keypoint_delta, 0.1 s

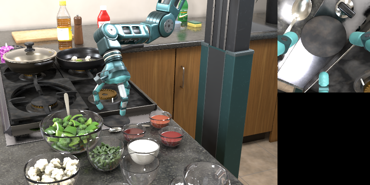R -74 523 1194, 1 100 0, -46 0 89, 87, tips 0 -52 152, 45 26 152, -45 26 153. Base. Camera 582, 0 37 93, 100 -1 0

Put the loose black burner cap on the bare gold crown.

R500503499501501497497500505t500500500i500500500m500500500 B500500500
